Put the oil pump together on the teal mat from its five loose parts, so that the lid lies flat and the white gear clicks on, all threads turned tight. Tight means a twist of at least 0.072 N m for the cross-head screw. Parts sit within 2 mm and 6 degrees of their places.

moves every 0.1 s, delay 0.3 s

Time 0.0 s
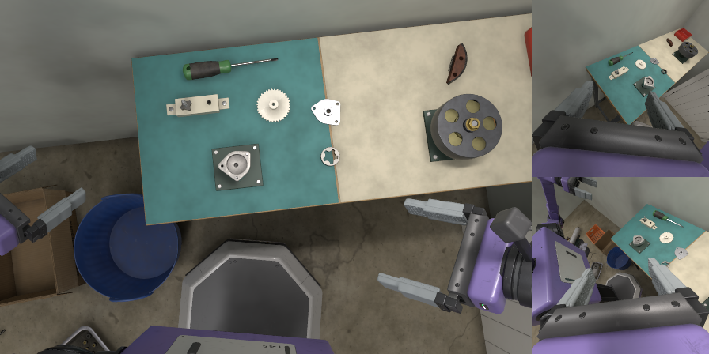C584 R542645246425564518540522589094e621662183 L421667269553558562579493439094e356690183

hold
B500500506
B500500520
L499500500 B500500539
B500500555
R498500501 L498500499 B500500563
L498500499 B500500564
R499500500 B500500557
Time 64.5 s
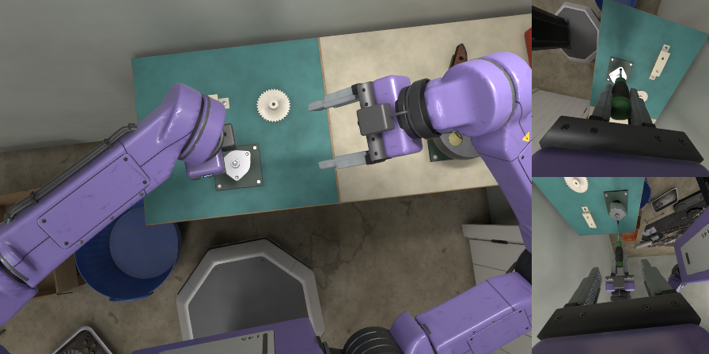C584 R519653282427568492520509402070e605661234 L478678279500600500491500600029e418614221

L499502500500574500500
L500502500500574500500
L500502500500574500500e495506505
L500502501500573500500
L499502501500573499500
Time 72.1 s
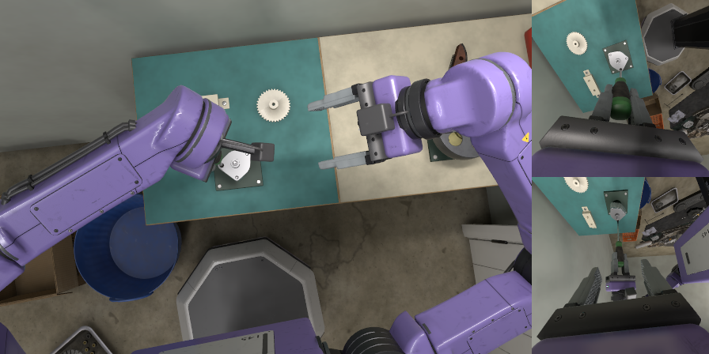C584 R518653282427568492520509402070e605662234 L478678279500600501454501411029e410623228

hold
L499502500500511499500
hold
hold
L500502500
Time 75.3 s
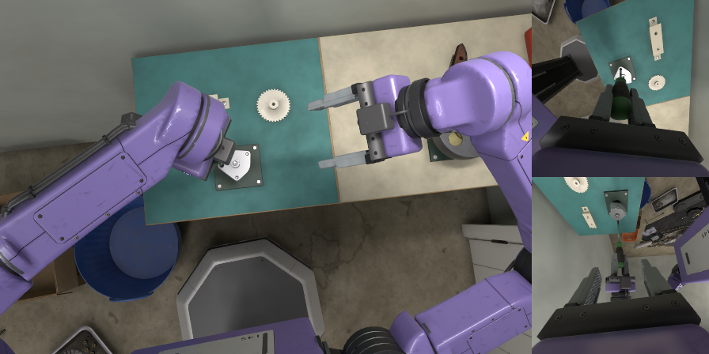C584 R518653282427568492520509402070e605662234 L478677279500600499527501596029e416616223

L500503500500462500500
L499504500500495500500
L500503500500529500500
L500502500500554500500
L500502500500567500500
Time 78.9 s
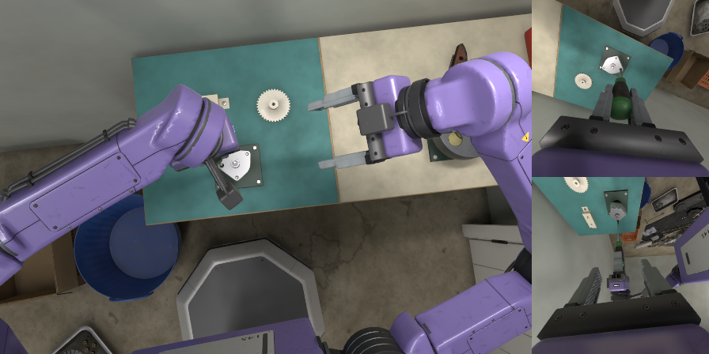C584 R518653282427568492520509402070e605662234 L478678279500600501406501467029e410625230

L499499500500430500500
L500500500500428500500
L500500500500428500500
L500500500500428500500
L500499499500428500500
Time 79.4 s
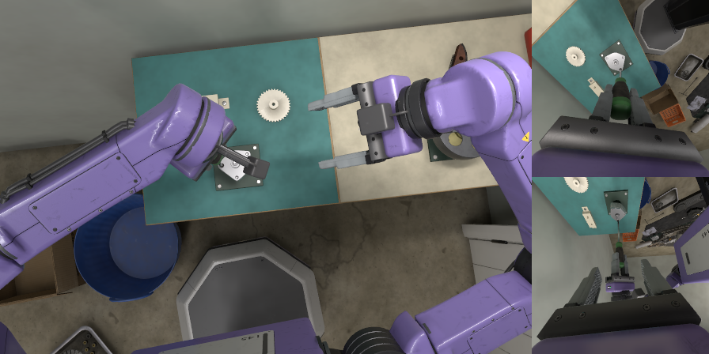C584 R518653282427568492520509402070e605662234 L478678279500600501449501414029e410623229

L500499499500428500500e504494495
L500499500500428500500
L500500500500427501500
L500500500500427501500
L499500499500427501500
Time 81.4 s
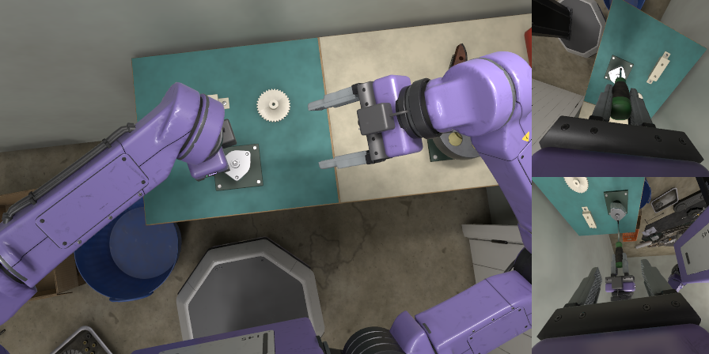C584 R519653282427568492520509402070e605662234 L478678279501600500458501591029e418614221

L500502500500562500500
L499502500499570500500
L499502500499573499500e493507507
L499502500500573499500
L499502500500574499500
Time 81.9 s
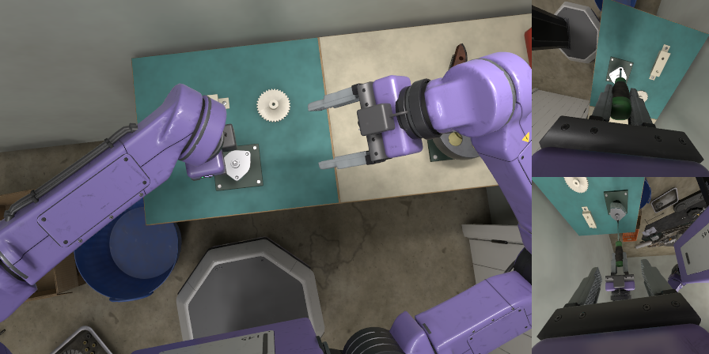C584 R519653282427568492520509402070e605662234 L478678279500600500490500600029e417615222

L500502500500574500500
L500502500500574500500
L500502500500573500500
L499502500500573499500
L499502500500573499500
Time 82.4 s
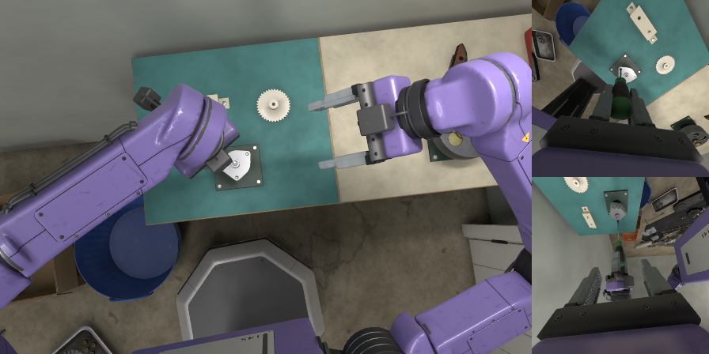C584 R519653282427568492520509402070e605662234 L478678279499600500581501559029e415618224

L499502500500574499500
L500502501500574500500e497504503
L500502501500574500500
L500502501500573500500
L500502500500573499500
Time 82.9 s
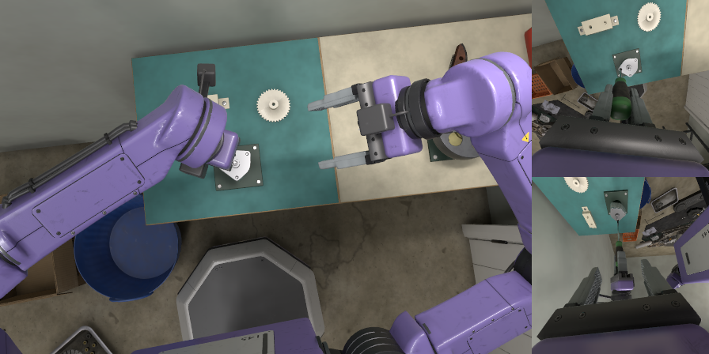C584 R518653282427568492520509402070e605662234 L478678279499600501592501461029e412621227

L500502500500573499500
L500502500500574499500
L500502500500574500500
L500502500500574500500
L500502500499573500500
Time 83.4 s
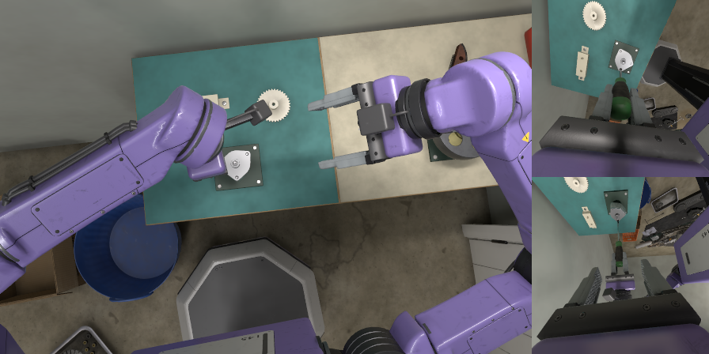C584 R518653282427568492520509402070e605662234 L478678279500600501514501401029e411622228

L500502501499573499500
L500502500499569499500
L500502500499551499500
hold
hold
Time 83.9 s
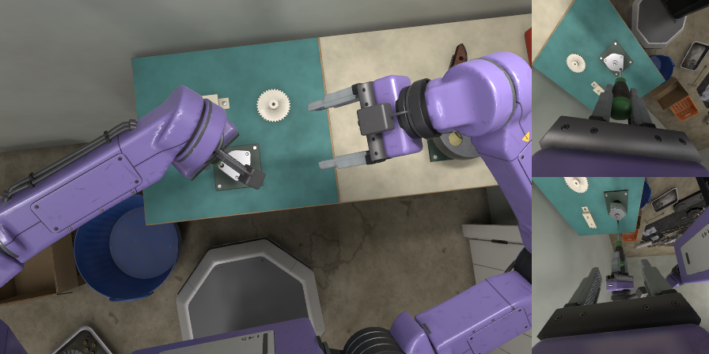C584 R518653282427568492520509402070e605662234 L478678279500600501422501437029e410624229

hold
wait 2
L500499500
L500497500500497500500e501496497
L500497500500478500500e502495497
L500497499500455500500
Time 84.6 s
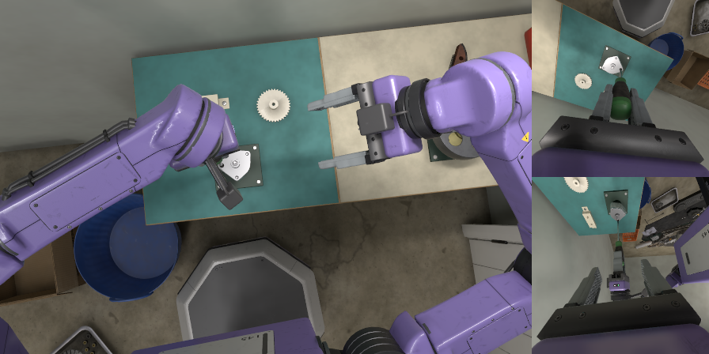C584 R518653282427568492520509402070e605662234 L478678279500600501406501466029e409625230

L500498499500438500500
L500499500500430500500
L499500500500428500500
L499500500500428500500
L500500500500428500500e503495495
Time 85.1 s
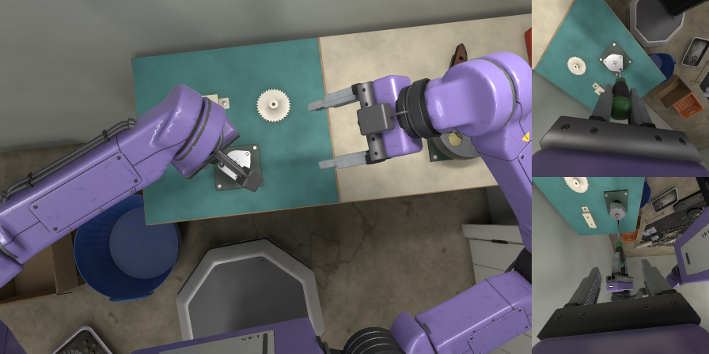C584 R518653282427568492520509402070e605662234 L478678279500600500432501426029e410624229

L500499500500428500500
L500499500500427500500
L500499500500427501500
L500500500500427501500
L500500500500428501500
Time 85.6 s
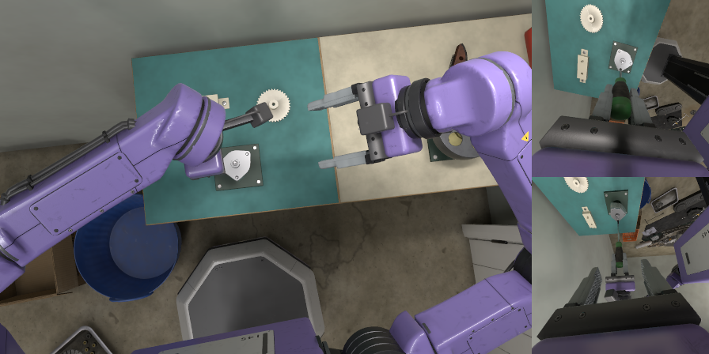C584 R518653282427568492520509402070e605662234 L478678279500600500528500404029e411622228

L500500499500428500500
L499500499500428500500e504493495
L499499499500428500500
L500499499500427500500
L500500500500427501500
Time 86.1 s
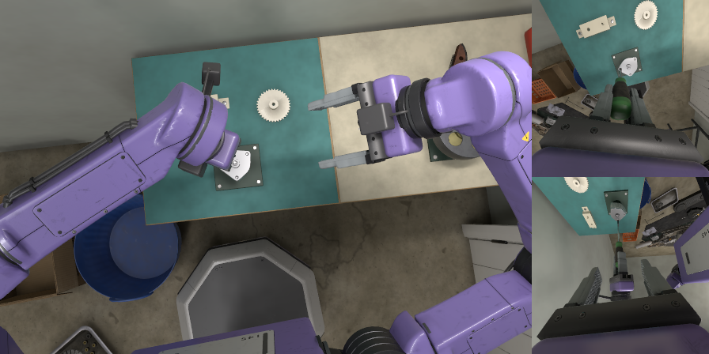C584 R519653282427568492520509402070e605662234 L478678279499600500597501475029e413621227

L500500500500427501500
L500500500500428501500
L500499500500428500500
L500499500500428500500e507492492
L500499500500427500500
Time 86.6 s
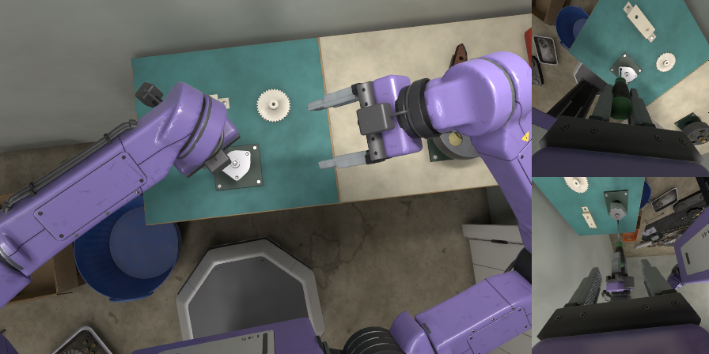C584 R518653282427568492520509402070e605662234 L478678279499600499571501571029e415618224

L500500499500427500500
L500500500500431500500
L499502500500451500500
L500504500500477500500
L500504499500513500500
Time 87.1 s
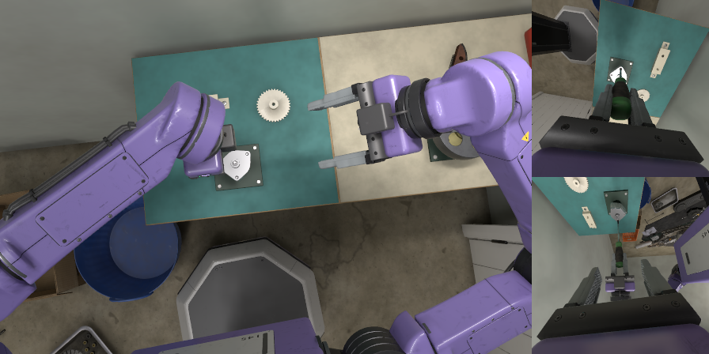C584 R518653282427568492520509402070e605662234 L478678279500600499476501597029e417615222

L500503499500542500500
L500502500500562500500
L499502500499570500500
L499502500499573499500e494507507
L499502500500574499500
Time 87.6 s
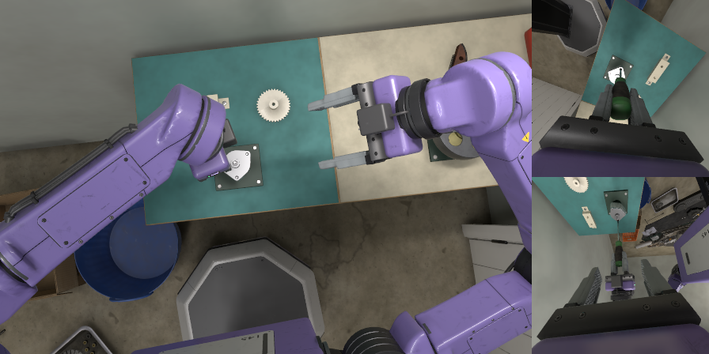C584 R519653282427568492520509402070e605662234 L478678279500600500471500596029e418615221

L499502500500574499500
L500502500500574500500
L500502500500573500500
L500502500500573500500
L499502500500574499500
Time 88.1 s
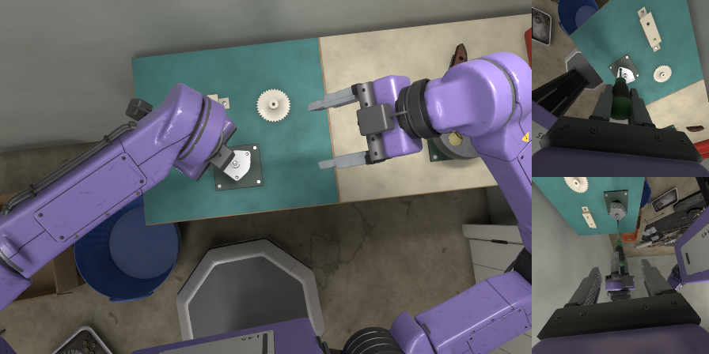C584 R518653282427568492520509402070e605662234 L478678279500600500567500575029e415617224

L499502500500574499500
L499502500500574499500
L500502500500573500500
L500502500500573500500e498504503
L500502501500573500500
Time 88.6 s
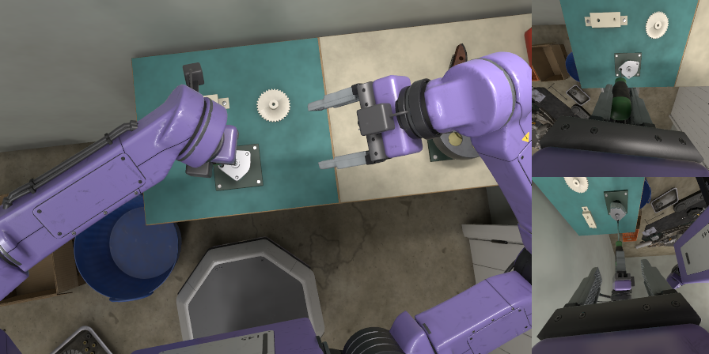C584 R518653282427568492520509402070e605662234 L478679279499600500598501481029e413620226

L500502501500574500500
L500502501500574499500
L500502500500574499500
L500502500500574499500
L500502500500574499500
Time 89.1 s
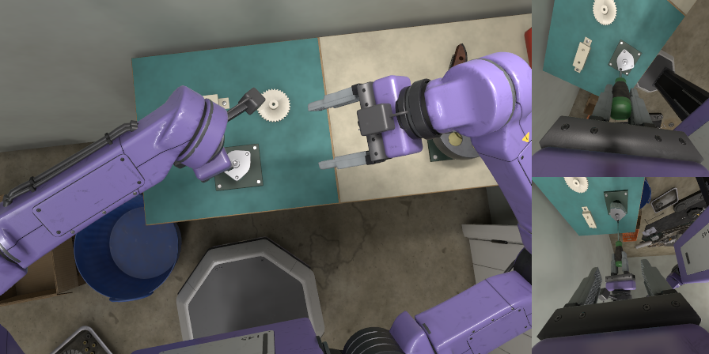C584 R519653282427568492520509402070e605662234 L478679279499600501535501406029e411622228

L500502500500574500500
L500502500499573500500
L500502500499570500500
L500502500499550500500e500501501
L500502500499528499500
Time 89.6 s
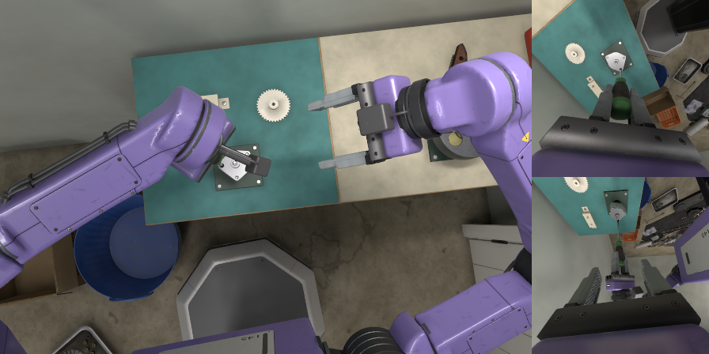C584 R518653282427568492520509402070e605662234 L478679279500600501437501423029e410624229

hold
hold
hold
hold
L500499500500501500500
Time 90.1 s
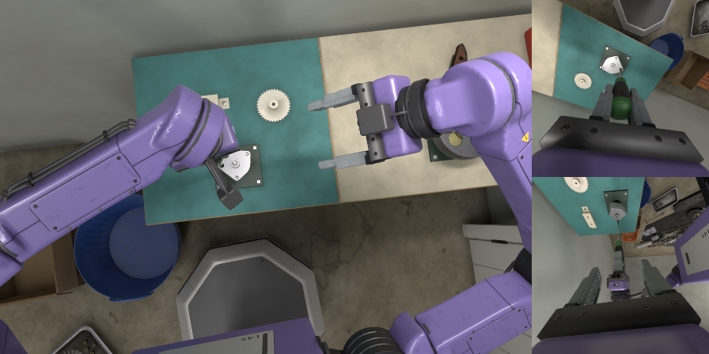C584 R518653282427568492520509402070e605662234 L478679279501600501406501466029e410625229

L500497500500498500500
L500497500500480500500
L500497500500459500500
L500498499500443500500
L500499500500437500500
L500500500500435500500
L500500500500434500500
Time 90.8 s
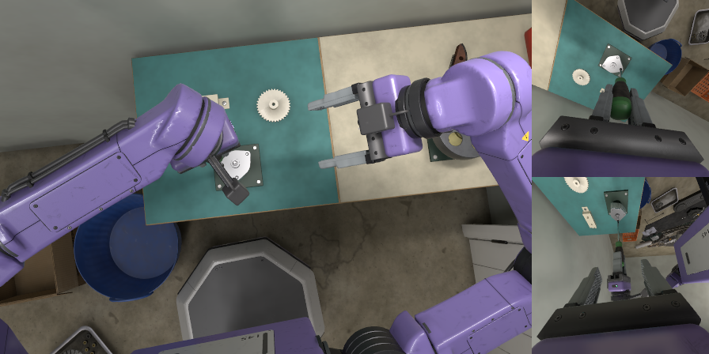C584 R518653282427568492520509402070e605662234 L478678279500600501413501450029e410624229

L499500500500434500500e503495496
L499499500500434500500
L499499500500434500500
L500499499500434500500
L500500499500434500500
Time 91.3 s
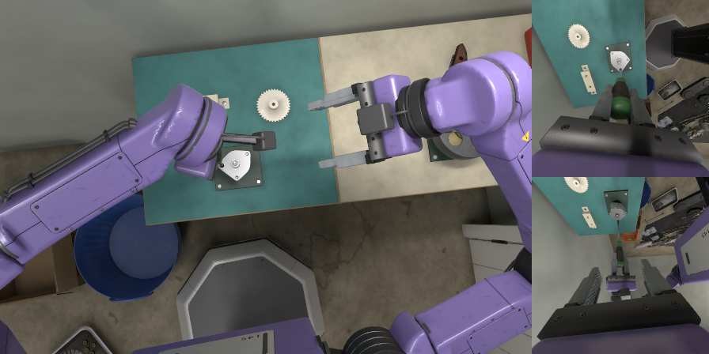C584 R518653282427568492520509402070e605662234 L478678279500600501487501401029e411623228

L500500499500434500500
L500500500500434501500
L500500500500434501500
L500500500500434501500e505493495
L500500500500434500500
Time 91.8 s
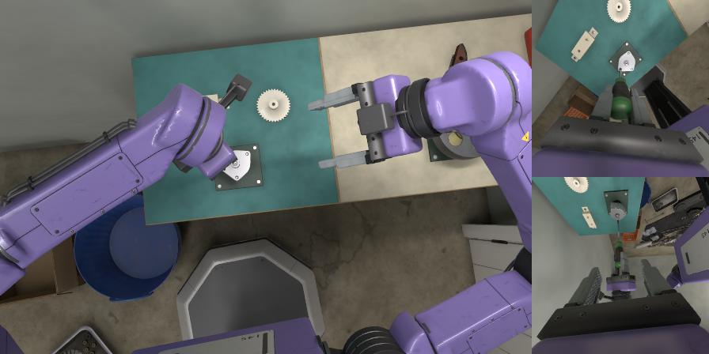C584 R518653282427568492520509402070e605662234 L478678279500600500573500431029e412621227

L500499500500434500500
L500500499500438500500
L500502499500455500500
L500504500500478500500
L499504500500511500500
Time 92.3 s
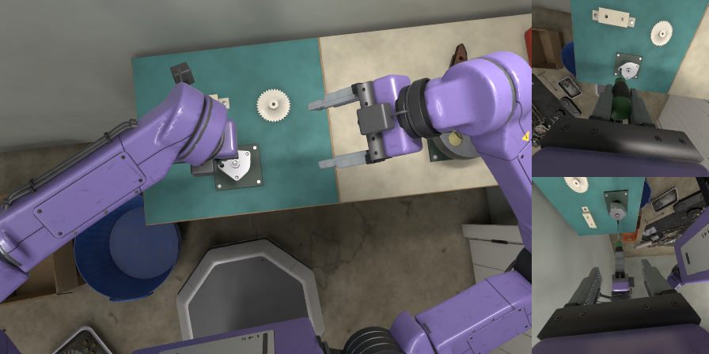C584 R518653282427568492520509402070e605662234 L478678279499600500598501518029e413619226

L500503500500537500500
L500502500500554500500
L500502500500560500500
L499502500500562500500e497504503
L499502500500563499500
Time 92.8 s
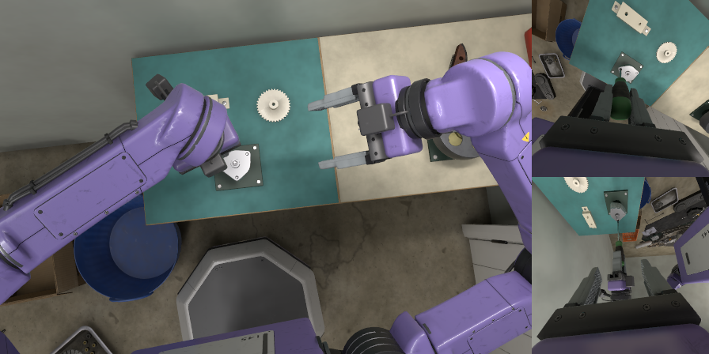C584 R519653282427568492520509402070e605662234 L478679279499600500592501540029e414619226

L499502500500563499500
L500502501500560500500
L500502501499544500500
hold
L500502500500510500500
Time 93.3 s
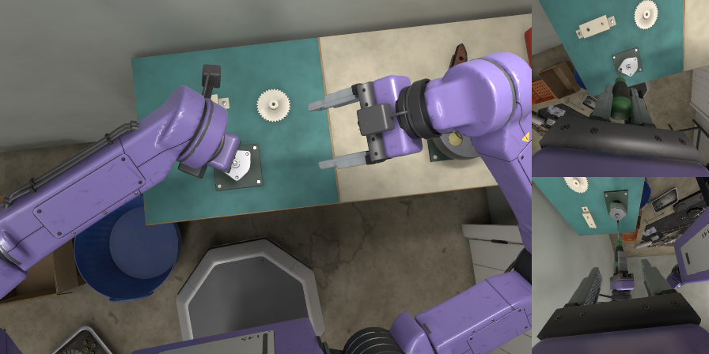C584 R518653282427568492520509402070e605662234 L478679279499600501590501456029e412621227

hold
hold
hold
L500502501500522500500
L500502501500544500500
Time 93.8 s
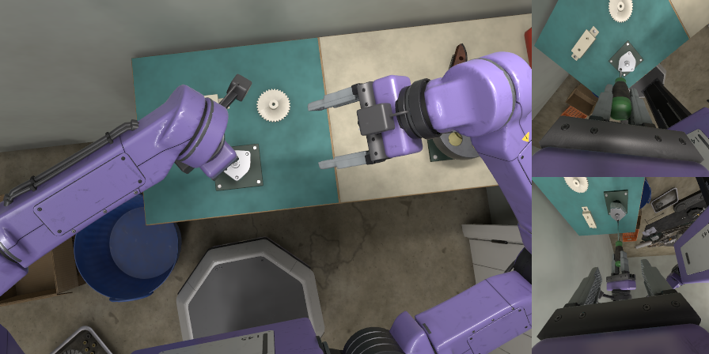C584 R518653282427568492520509402070e605662234 L478679279499600501567501426029e412622227

L499502501500562499500
L499502500500565499500
L499502500500549499500
L500502500
hold
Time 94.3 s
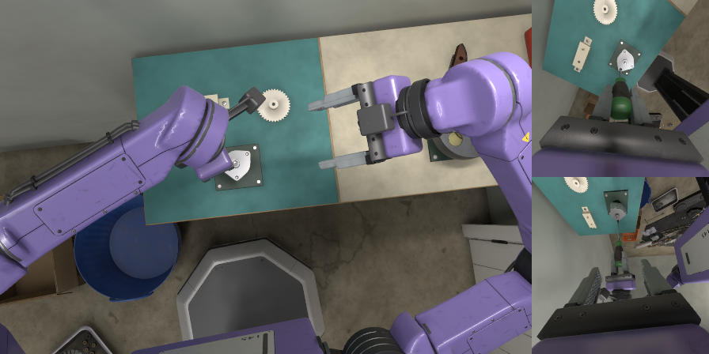C584 R519653282427568492520509402070e605662234 L478679279499600501537501407029e411622228

hold
hold
hold
R497504503501502501500 L500501500500500500500
R494508505503503501500 L500500500500498500500
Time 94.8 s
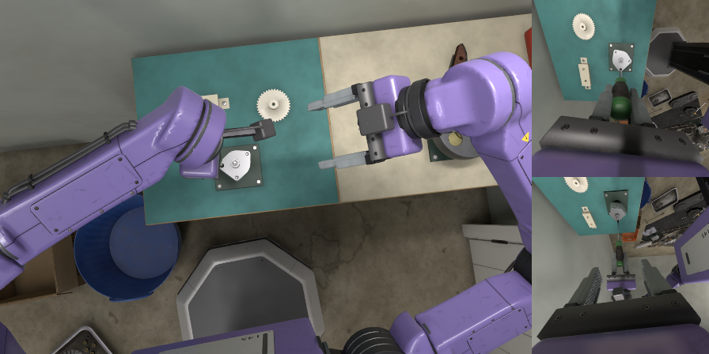C584 R518653282427568492520509402070e605662234 L478679279500600501497501400029e410623229

R492511508505507502500 L500497500
R491512510508510502500 L500494501
R491513512511514503500 L500490500
R490513512513516503500 L500489500500497500500
R491513512514517504500 L500491499500481500500e504493495
R491512512514517504500 L500494500500463500500
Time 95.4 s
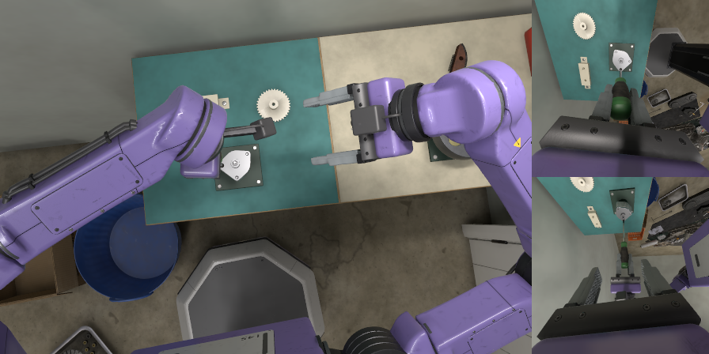C584 R516656284426567499514514402070e607663232 L478678279500600501499501400029e410623228

R492512512513517504500 L500496500500448500500
R491511511512515504500 L500497500500443500500
R491511510509511503500 L499497500500441500500
R492511508506507502500 L499497500500441500500
R494508505503504501500 L499497500500441500500
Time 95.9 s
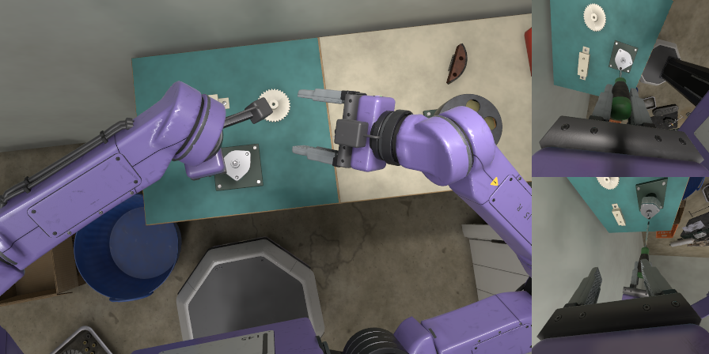C584 R512662289426560529490532406070e611665224 L478675279500600501531501405029e412621227

L500496500500444500500
L502491501500460499500
R500500500 L504485503501478497500
L507482507502492492500
L510482510504498487500e490501499
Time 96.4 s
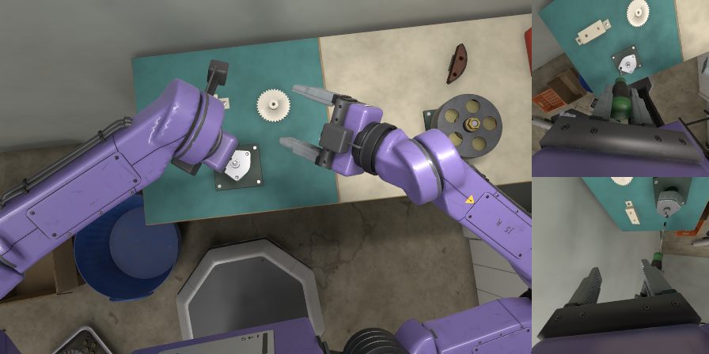C584 R509666292428555542478540411070e611666222 L478674279500600500591500459029e413620226

L513486514505500482500
L515490516506500478500
L517495518506500477500
L518499518507500476500
L520502519507500476500
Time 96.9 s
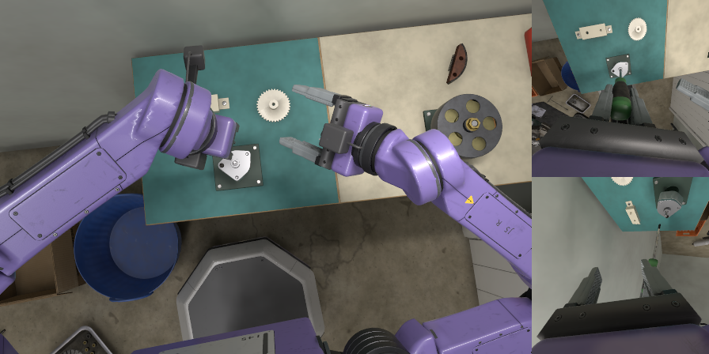C584 R509666293428555542478540411070e611666222 L481668282511599504597490477029e411619225

L520504519507500476500
L521505519506500477500
L520505518506500479500
L520502516505500484500
L518500513503500490500
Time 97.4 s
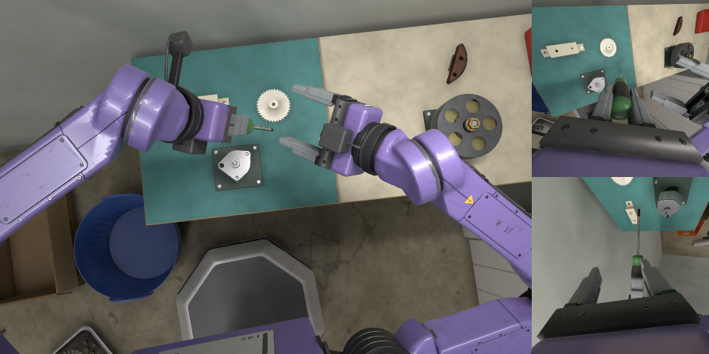C584 R509666292428555542478540411070e611666222 L488667290543589513589461475029e401628229

L514499508
hold
hold
hold
L499499500500500499500
